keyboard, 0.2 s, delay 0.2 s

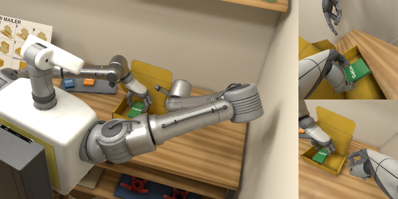R 134 1114 1149, -32 95 -8, 40 21 89, 0, tips 27 85 102, 31 119 131, 5 44 70, -11 41 63. L 13 1213 1298, -1 100 0, -96 -1 29, 51, tips 13 -19 134, 25 -85 135, 7 -87 135, -11 -87 131. Base. Camera 2111, 4 67 74, 100 -6 0

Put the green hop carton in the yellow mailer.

L> f14 x15
